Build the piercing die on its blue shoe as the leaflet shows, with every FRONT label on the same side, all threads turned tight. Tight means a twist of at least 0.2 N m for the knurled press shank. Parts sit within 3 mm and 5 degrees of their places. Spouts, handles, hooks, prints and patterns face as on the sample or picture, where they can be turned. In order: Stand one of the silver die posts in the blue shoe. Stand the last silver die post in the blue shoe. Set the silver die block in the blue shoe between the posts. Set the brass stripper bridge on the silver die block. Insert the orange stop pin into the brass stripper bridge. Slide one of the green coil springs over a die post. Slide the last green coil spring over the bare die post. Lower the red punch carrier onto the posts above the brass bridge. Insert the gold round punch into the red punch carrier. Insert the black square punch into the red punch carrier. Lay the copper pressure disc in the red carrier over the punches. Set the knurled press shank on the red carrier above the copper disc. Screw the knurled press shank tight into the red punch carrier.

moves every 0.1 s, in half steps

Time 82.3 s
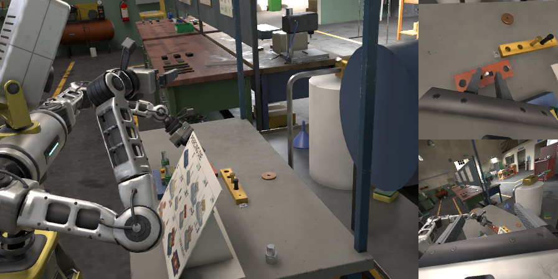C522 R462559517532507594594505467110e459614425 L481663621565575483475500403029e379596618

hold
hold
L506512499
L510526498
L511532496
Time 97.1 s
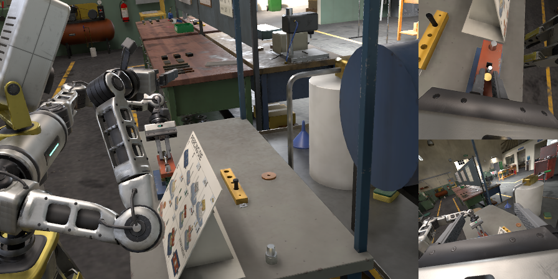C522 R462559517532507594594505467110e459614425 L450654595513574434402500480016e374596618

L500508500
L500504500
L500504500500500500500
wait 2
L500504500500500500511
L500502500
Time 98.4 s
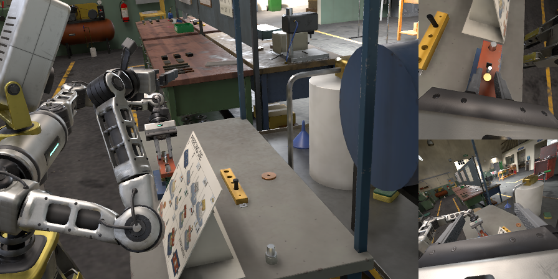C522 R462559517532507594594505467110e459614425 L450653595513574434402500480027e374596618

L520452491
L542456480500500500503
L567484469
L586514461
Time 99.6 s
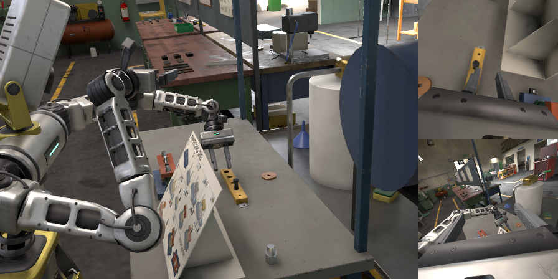C522 R462559517532507594594505467110e459614425 L502657572512574434402499481034e423597605

L561518472
L540512483
L519506492
hold
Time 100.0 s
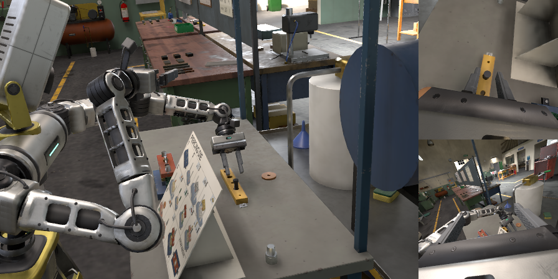C522 R462559517532507594594504467110e459614425 L509659568513574434402500481034e433600597

hold
hold
L501508493
L501518486503500500500
L500524487
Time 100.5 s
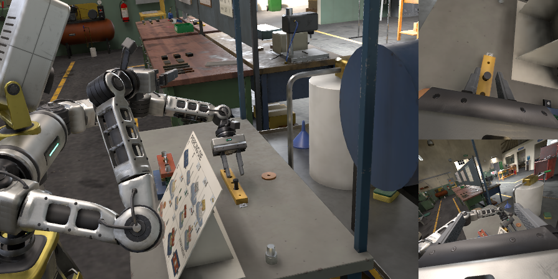C522 R462559517532507594594504467110e459614425 L509661567513574434402500480034e433601597

L501520493
L501512498
hold
hold
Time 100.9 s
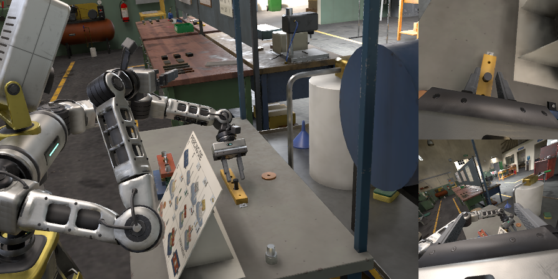C522 R462559517532507594594505467110e459614425 L509664566513575435402500481034e433602596

L498500499500500500466
hold
hold
hold
hold
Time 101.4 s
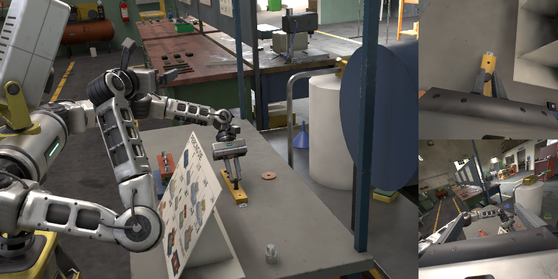C522 R462559517532507594594505467110e459614425 L509664566513574435402500481015e433602596

hold
L502480501
L499458502
L481440508e476458527
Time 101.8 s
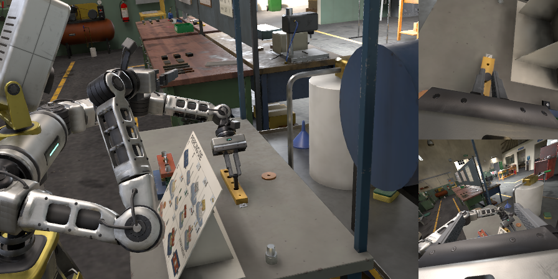C522 R462559517532507594594505467110e459614425 L509658566513575435402500481015e432600597

L459432516e452456543
L434440524e430468554
L415456531e412478557
L406464537e403486552
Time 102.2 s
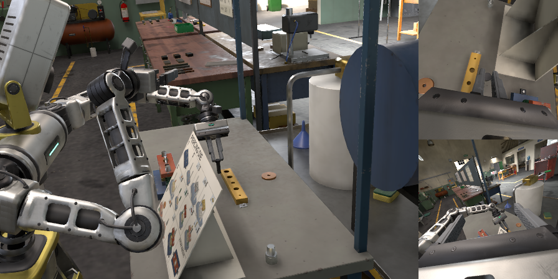C522 R462559517532507594594505467110e459614425 L493647572514575435402501480015e418592608

L404464535e403488542
L404464535
L404464535
L406464537
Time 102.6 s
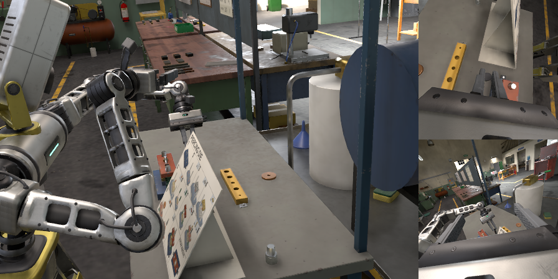C522 R462559517532507594594505467110e459614425 L472639580514575435402501480015e395592616

L406464537
L410466535
L418474531
L443504523
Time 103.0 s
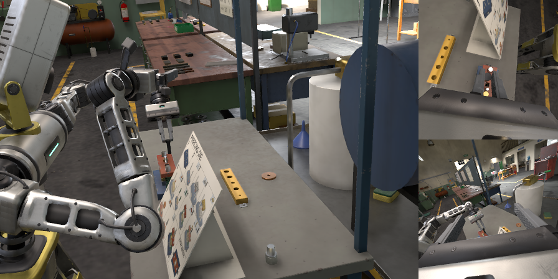C522 R462559517532507594594504467110e459614425 L454633586514575435402501480015e376596618

L471532513
L491542505
L496538502
L499522502
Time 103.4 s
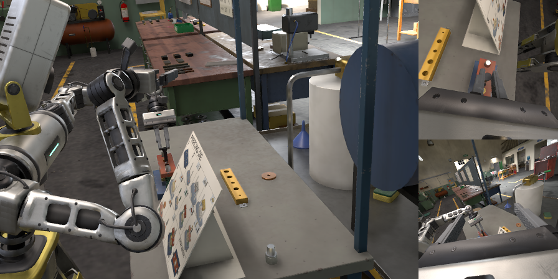C522 R462559517532507594594505467110e459614425 L451641588513574434402500481015e372597617

hold
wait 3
L500500500
L500504500
L501510498
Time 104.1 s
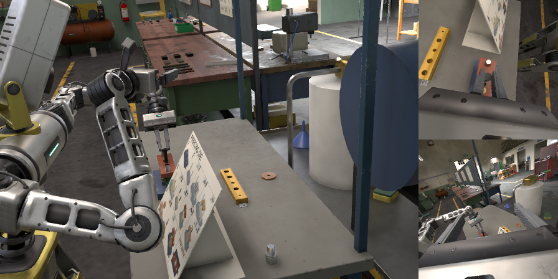C522 R462559517532507594594504467110e459614425 L451641588513575435402500481015e372597617

L501512498
L500512500
L500512500
L500510500
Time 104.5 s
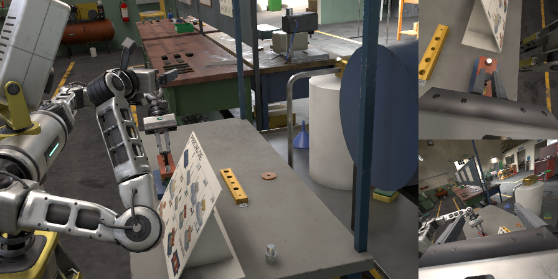C522 R462559517532507594594504467110e459614425 L452644587513574435402500481015e373597617

L500510500
L500512500
L500512500
L500510500
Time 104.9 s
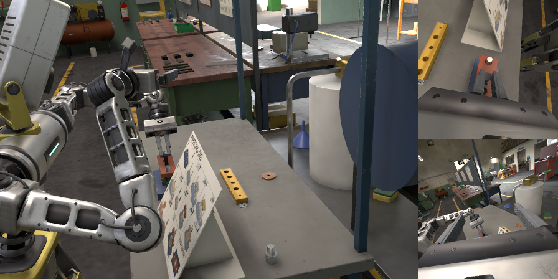C522 R462559517532507594594505467110e459614425 L452647587513575435402500481015e373597617

L500510500
L499510502
L499512502
L500512500
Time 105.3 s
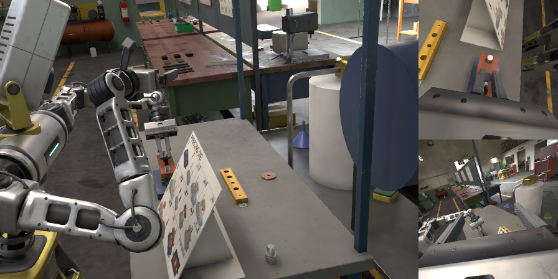C522 R462559517532507594594505467110e459614425 L451649587513574435402500481015e373597617

L500510500
L500510500
L500512500
L500512500
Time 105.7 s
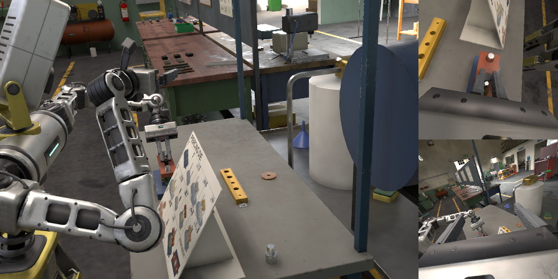C522 R462559517532507594594505467110e459614425 L451652587513574435402500481015e374597617

L500510500
L500510500
L500510500
L500506500
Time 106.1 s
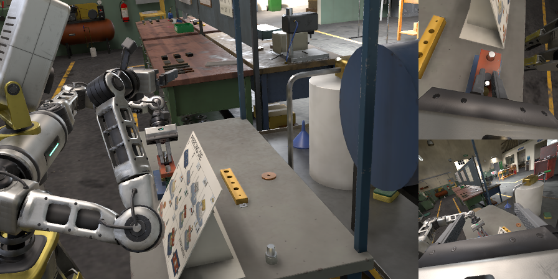C522 R462559516532507594594504467110e459614425 L451654587513574434402500480015e374597618

hold
hold
L500504500500500500512
L500502500
hold
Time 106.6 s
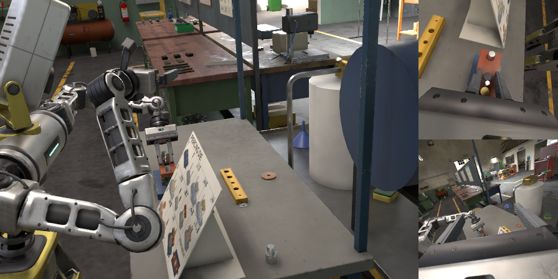C522 R462559517532507594594505467110e459614425 L452654587513574434402500480027e374597618

hold
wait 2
L502480501
L509462502500496500505
L543472501500482500500
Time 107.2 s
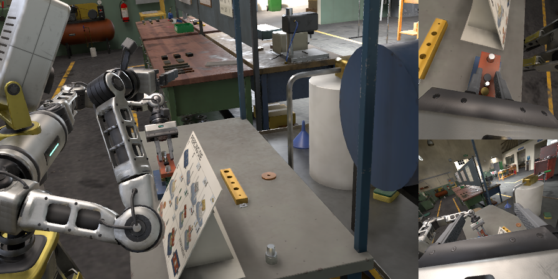C522 R462559517532507594594505467110e459614425 L452651588513574434402500480027e374597618

L581496502500466500509
L606516504498456499500
L611526506498452499506
L613532507498452499500e567492498
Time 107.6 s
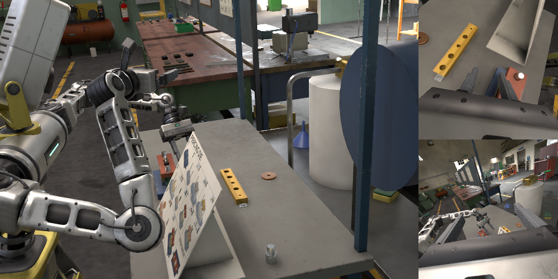C522 R462559517532507594594505467110e459614425 L470651588530574440411500455045e385595618

Re500500497 L615534508498452499506e572490491
L613534510498450499500e574494488
L612532511500450497506e578498481
L610532510500450497500e581496476
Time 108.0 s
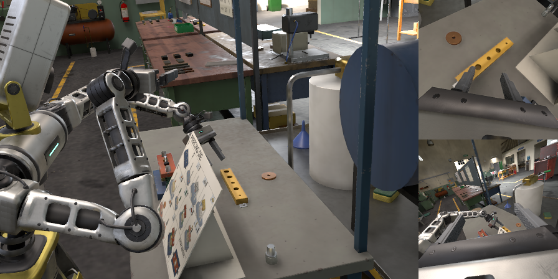C522 R462559517532507594594505467110e459613425 L495658590550573453432499427057e401594615

L610532510500450497506
L610534510500450497500
L609534512501452498505
L604532512501454498500
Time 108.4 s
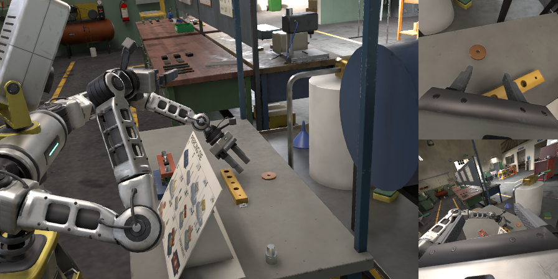C522 R462559517532507594594505467110e459613425 L522666592565572477467499406068e421594606

L594528512500456497500
L572520510500466497500
L549512506501478498500
L525508505501488498500
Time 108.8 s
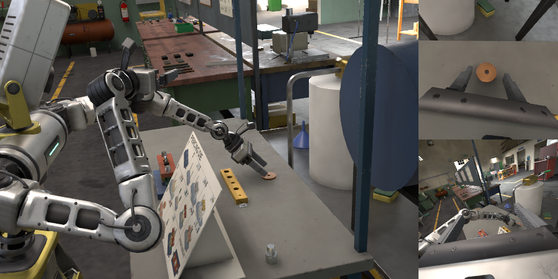C522 R462559517532507594594505467110e459613425 L538671594570571494491499400068e436596593

L509502502501496498503e505506494
Le499504502
hold
hold
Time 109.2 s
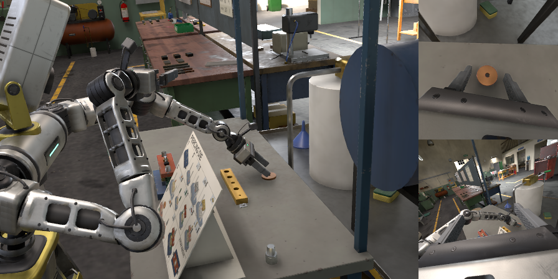C522 R462559517532507594594504467110e459613425 L539671594570571495493500400071e437597593

hold
L506512499
L513520497
L513524497500500503500
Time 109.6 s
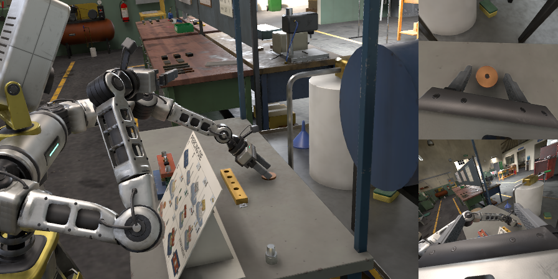C522 R462559517532507594594505467110e459614425 L540674594570571495493500400071e438600591

L507520501
L503512500
hold
hold
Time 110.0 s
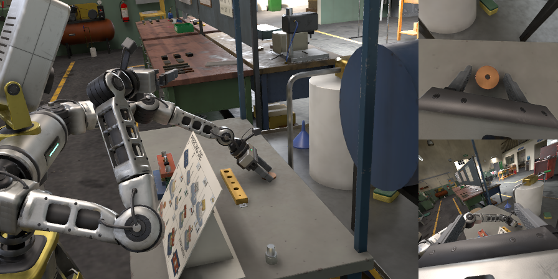C522 R462559517532507594594504467110e459614425 L541676594569572495493500400071e439603589

L500500500500500500460
L500500500500500500460
L499500502500500500460
L500500500500500500490
L500500500500500500490
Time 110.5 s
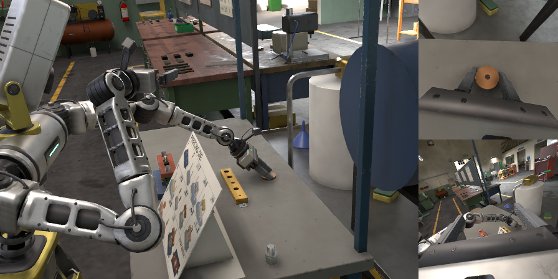C522 R462559517532507594594505467110e459614425 L541676594569572495493500400050e439603590

L500500500500500500490
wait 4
L497478500
L487458500
Re499500502 L458450501501500498500e468426539
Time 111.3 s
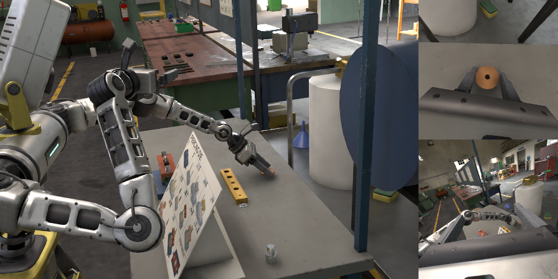C522 R462559517532507594594505467110e459614425 L539670594570572495493500400050e438598592

L428456500e454414547
L423468499e452428540
L433478497499500502500e450454536
L441482496e448478538
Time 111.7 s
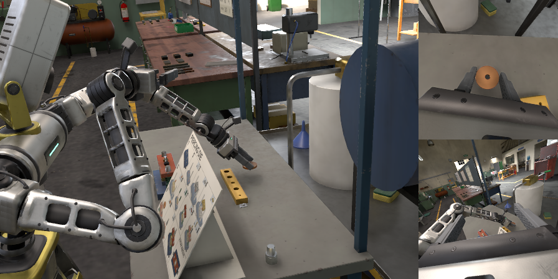C522 R462559517532507594594505467110e459614425 L523664594570572496493501400050e428583601

L436478497e430496548
L417472497497500500500e397518563
L403464498e376534564
L399462497e370544552
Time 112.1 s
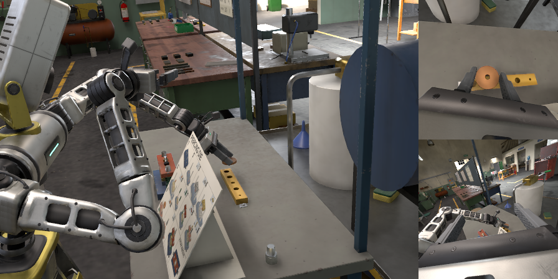C522 R462559517532507594594504467110e459614425 L504657593570572495494499400050e407586613

L399462497e374550537
L398462499
L396464501
L396464501e380540495
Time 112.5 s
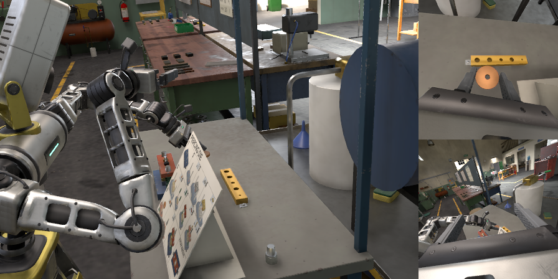C522 R462559517532507594594504467110e459614425 L482649593570571495494499400050e379597618

L396464501502500501500e383538482
L395466499
L402468497
L410480499
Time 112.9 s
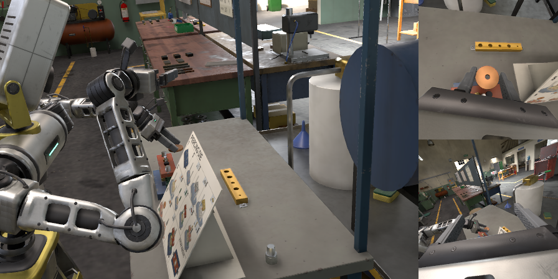C522 R462559517532507594594504467110e459614425 L460641593570571496494500400050e354605612

L429496499
L460516498e456512475
L487526500
L499518502
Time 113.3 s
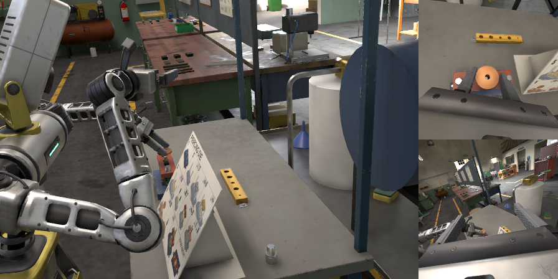C522 R462559517532507594594504467110e459614425 L452644593570572496494500400050e343607606

hold
hold
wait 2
L500506500
L500510500
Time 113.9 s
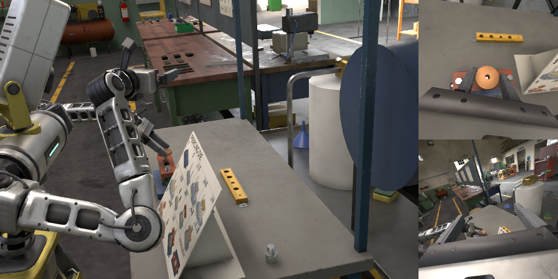C522 R462559517532507594594505467110e459614425 L452645593569572496494500400050e343607606

L500510500
L500510500
L500510500
L498512499498500499500
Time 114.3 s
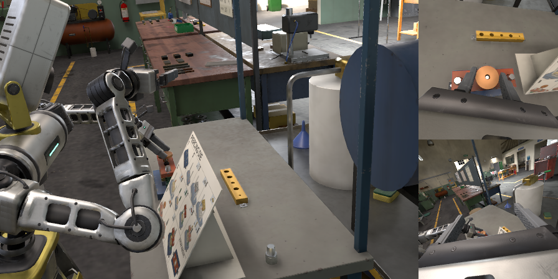C522 R462559517532507594594505467110e459614425 L452647593569572496493500400050e343607606

L500512500
L500510500
L500510500
L500510500
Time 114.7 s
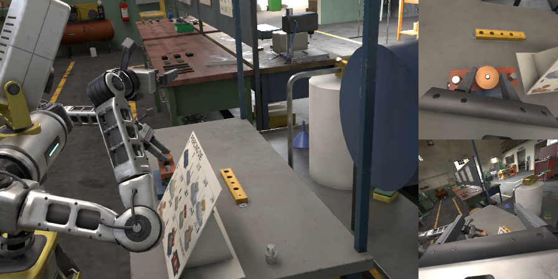C522 R462559517532507594594505467110e459614425 L452650593570571495493500400050e343607606

L500510500
L500510500
hold
hold
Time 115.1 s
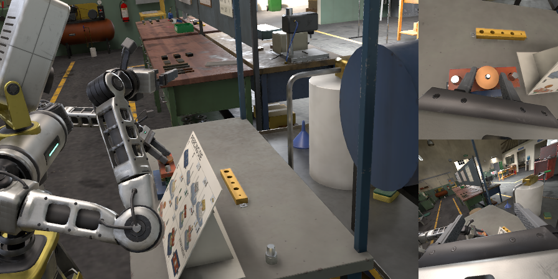C522 R462559516532507594594504467110e459614425 L453652593570571495493500400050e343607606

L498504499500500500511
hold
L500502500
hold
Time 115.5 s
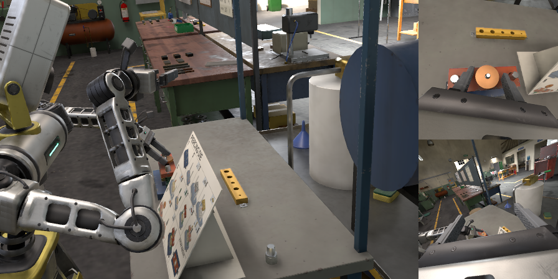C522 R462559517532507594594505467110e459614425 L452652593570571495494500400061e343607606

hold
hold
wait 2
L500480500e497506497
L502462504500496503497
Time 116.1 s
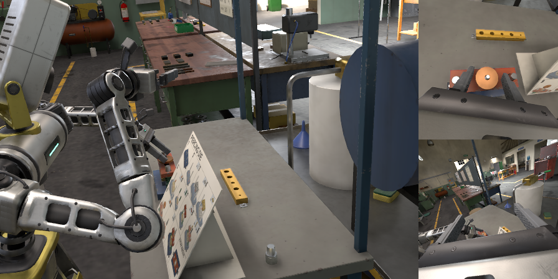C522 R462559517532507594594504467110e459614425 L453649593570571496494500400061e343608606

L512468520500476510500
L524484537499456514500
L530500548496444517500
L532510549495440519497
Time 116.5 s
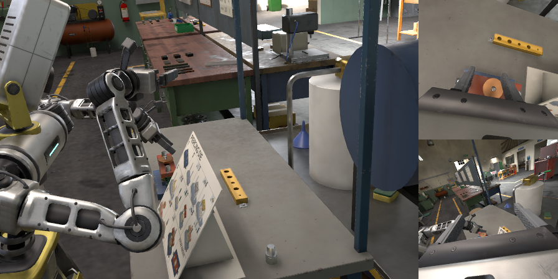C522 R462559517532507594594505467110e459614425 L458646601559579516527499404055e353605612

L530514548495440519500
L529516547493440518500
L529516544489438517500
L527514543487438515496
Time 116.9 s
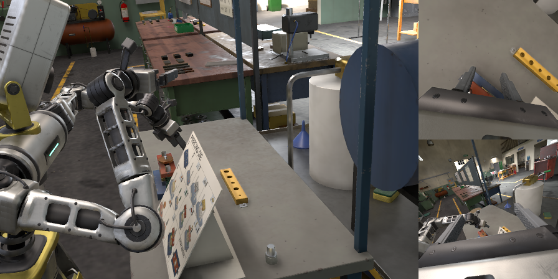C522 R462559517532507594594505467110e459614425 L464650611536587533567500426051e374598618

L528514541486440514500
L528514541484440510500
L530512540482440509500
L529512537482442509496e570474487
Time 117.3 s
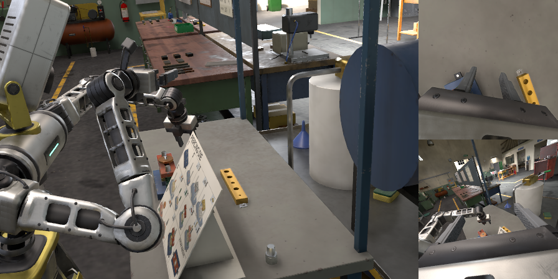C522 R462559517532507594594504467110e459614425 L470652619515593533591500459051e391592617

L528512536483444505500
L529510534485448503500
L521510525487460503500
L515506517493474499500
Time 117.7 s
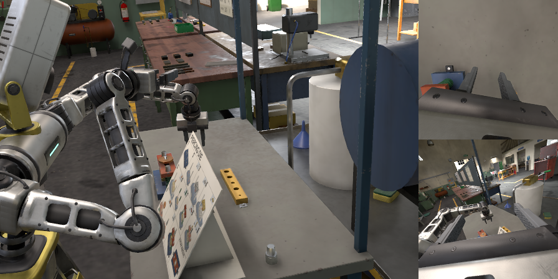C522 R462559517532507594594505467110e459614425 L476655627500597524600500498047e404589614

L506502508496486499500
hold
hold
hold
B500500498
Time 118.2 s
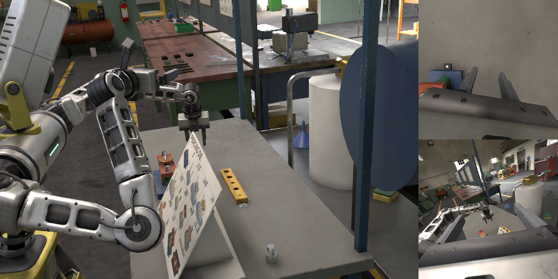C522 R462559517532507594594504467110e459614425 L476655627500597523600500502047e406589614

B499500491
B498500482
B496500473
L501498498 B495500464
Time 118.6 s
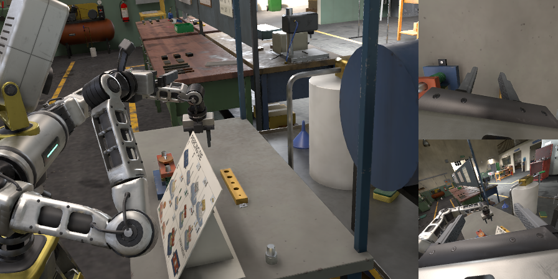C522 R462559512537507593593505463110e455614421 L482655622501597523600500497047e411589612

R500500497 B494500456
L501500498 B494500448
L501500498 B493501441
B492501435
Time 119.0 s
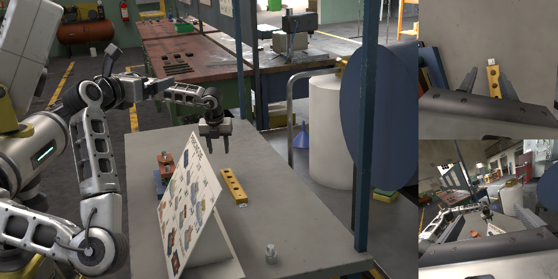C522 R462559497551507586586505449110e441614408 L499655603504597522598500481047e427589604

L500500500 B491501430
B490500426
L501500498 B490500423
B490501421
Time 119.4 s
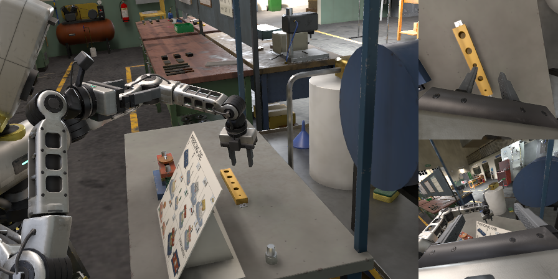C522 R459559480567507574574505433110e417614395 L516655576508597521593500462047e448589589

B490501420
B490501421
B490501422
B491501424
